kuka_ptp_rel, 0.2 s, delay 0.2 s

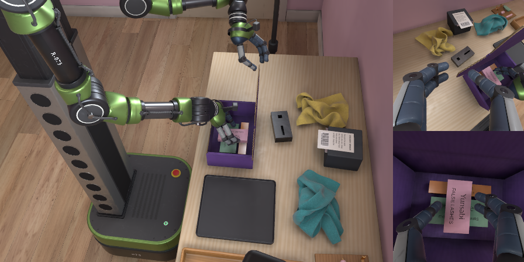R joints -28 -3 68 45 -36 67, 457 -2 44, 50 0 -87, 15 -98 8, 61, tips 0 -41 146, 12 38 147, -12 38 146. L joints 16 0 88 58 -100 28, 528 175 216, 54 -42 -73, -56 -82 6, 36, tips 0 27 145, 12 -26 147, -12 -26 147. Torso joints 838. Base. Camera 546 -830 1175, -16 58 -80, 99 15 -9

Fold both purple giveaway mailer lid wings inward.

R: PTP_REL {A1 -0.08, A2 -0.06, A3 0.23, A4 -0.20, A5 -0.10, A6 0.30}
R: GRIP(61.0)
L: PTP_REL {A1 0.00, A2 0.08, A3 -0.12, A4 0.00, A5 0.01, A6 -0.01}
L: GRIP(36.2)
